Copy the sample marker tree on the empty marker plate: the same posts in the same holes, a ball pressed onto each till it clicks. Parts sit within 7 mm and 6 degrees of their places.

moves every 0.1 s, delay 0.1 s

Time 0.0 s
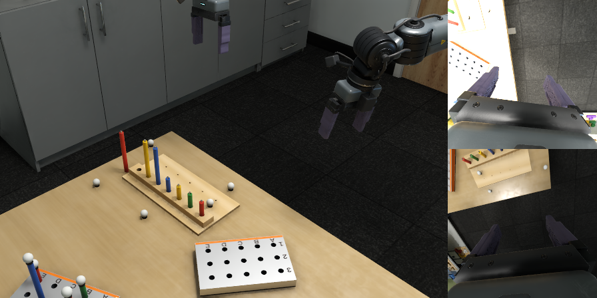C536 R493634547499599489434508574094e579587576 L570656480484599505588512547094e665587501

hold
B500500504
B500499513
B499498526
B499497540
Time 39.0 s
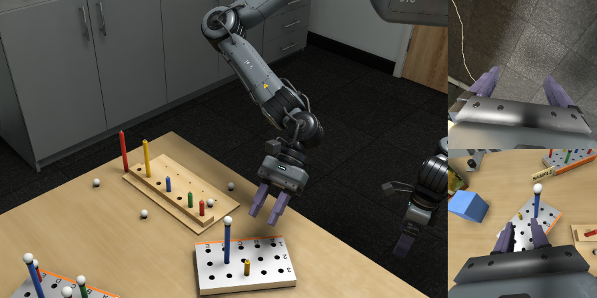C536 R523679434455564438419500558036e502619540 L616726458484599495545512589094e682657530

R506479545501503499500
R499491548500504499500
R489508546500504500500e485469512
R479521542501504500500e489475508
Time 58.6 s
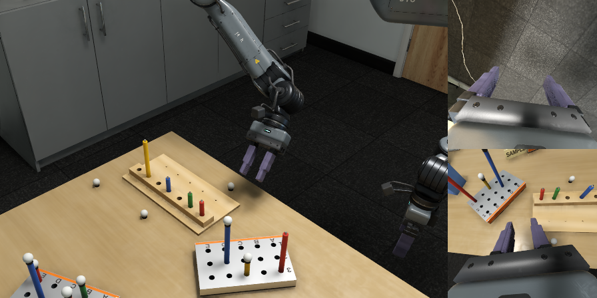C536 R518689478459568439417500556036e491597556 L616726458484599495545512589094e682657530

R477525535501503499500
R480525529500502499500
R487522517500502500500
R494517506
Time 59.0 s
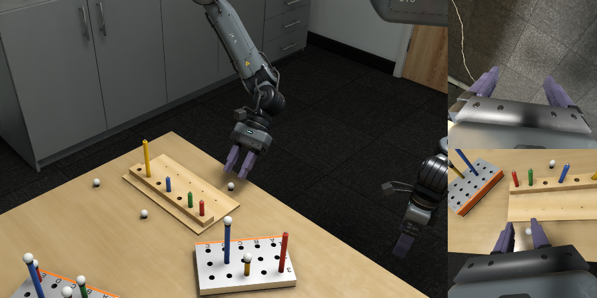C536 R508701493457569441419500559036e491597561 L616726458484599495545512589094e682657530

R498509501
hold
hold
hold
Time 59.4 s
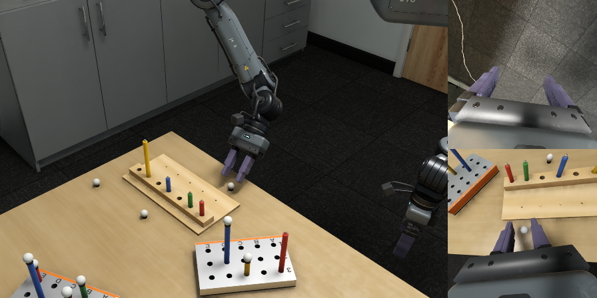C536 R507703493457569442420500559036e491599560 L616726458484599495545512589094e682657530

R499508497
R497516496
R498516497
R498512498
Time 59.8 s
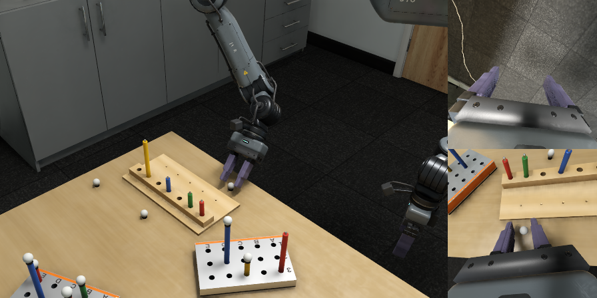C536 R506709492457569442420500559036e492602559 L616726458484599495545512589094e682657530

R499507499
hold
hold
R500500500501500500464
hold
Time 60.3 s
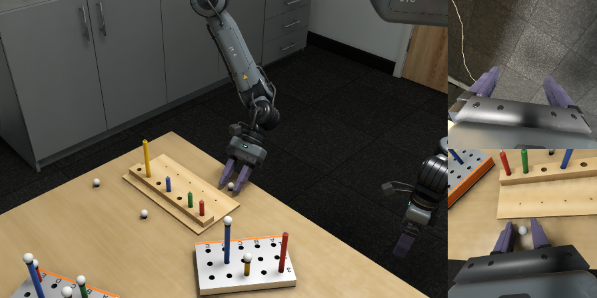C536 R506710492457569442420500559036e493603558 L616726458484599495545512589094e682657530

hold
hold
hold
hold
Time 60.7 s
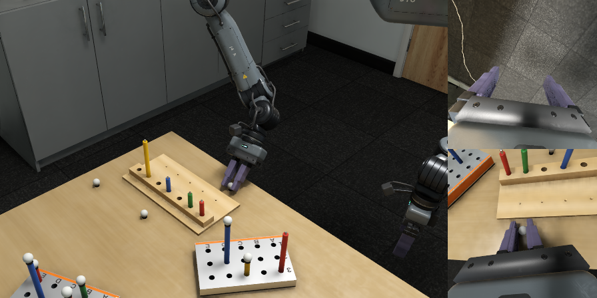C536 R506710492457569442420499559018e493603558 L616726458484599495545512589094e682657530

hold
hold
R501488497
R504476492500499500500
R508471478500497500500
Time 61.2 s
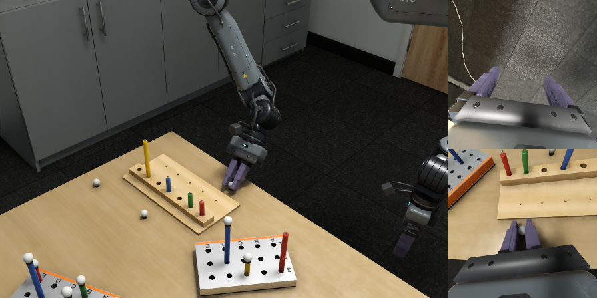C536 R507707491457569442419500559017e491599559 L616726458484599495545512589094e682657530

R513471464500496500500
R517473455500496500500
R518476453500495500500
R518477453500494499500
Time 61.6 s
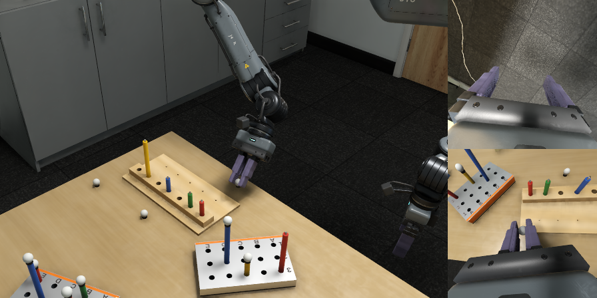C536 R512696477460569440417499555017e490597557 L616726458484599495545512589094e682657530

R517476454500495499500
R517476453500495500500e502502478
R518477453500494500500
R518477453500494500500
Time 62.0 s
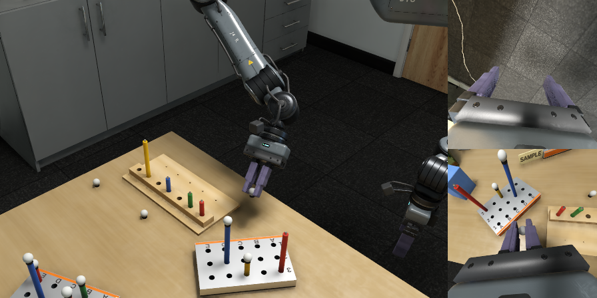C536 R520684453466569436412500547017e491598547 L616726458484599495545512589094e682657530

R518478455500495500500
R518478454500495500500
R518478454501495500500
R517481455501496500500
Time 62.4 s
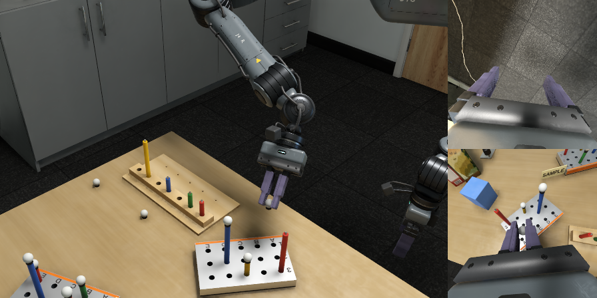C536 R528674432471569434408500540017e495603533 L616726458484599495545512589094e682657530

R515487459500496500500
R510499474
R505509489500499500500
R502509498
